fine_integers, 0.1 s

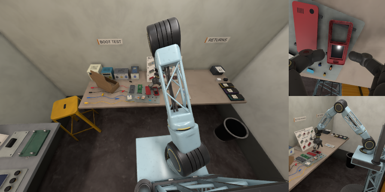R 707 2 855, 1 4 -100, 11 -99 -4, 51, tips 0 -38 160, 30 124 158, 0 36 162, -30 124 158. Camera 15 196 1639, 61 -6 -79, -9 -100 0
70711,185,85454,-30989,-1646,-192,5068,0,-3816,16032,3034,12384,15782,0,3582,16231,-3034,12385,15782

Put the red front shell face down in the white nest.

71007,137,84538,-31354,-981,11,5034,0,-3802,16057,3034,12546,15689,0,3611,16288,-3034,12546,15690
